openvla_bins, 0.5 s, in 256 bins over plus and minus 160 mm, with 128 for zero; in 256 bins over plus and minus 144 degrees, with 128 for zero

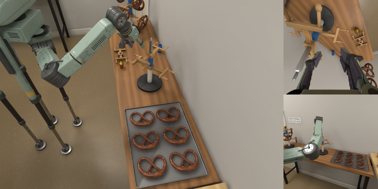R -26 -268 1045, 32 23 92, -87 -31 38, 56. Base. Camera 871, 0 -67 -74

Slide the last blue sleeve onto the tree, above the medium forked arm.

152 90 217 128 125 125 120 128 128 128
